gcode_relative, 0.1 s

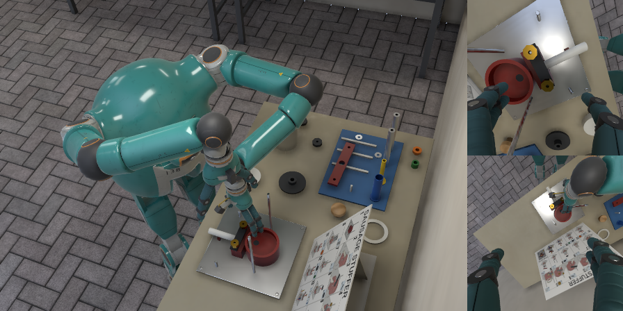R 501 -66 450, 0 0 -100, 0 100 0, 126, tips 0 -75 146, 12 74 147, -12 74 147. L 384 41 116, 4 3 -100, -100 -2 -4, 116, tips 0 67 146, 12 -65 147, -12 -66 147. Base. Camera 1136 -407 1463, -55 33 -77, 60 79 -10

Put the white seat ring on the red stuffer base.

T2 G91 G1 X9.0 Y11.5 Z16.5 A-1.8 B2.0 C-1.1 S99.8
T2 M100 (thumb) 0.0 -3.4 -0.3
T2 M100 (index) 0.0 4.6 -0.8
T2 M100 (middle) 0.0 4.6 -0.8
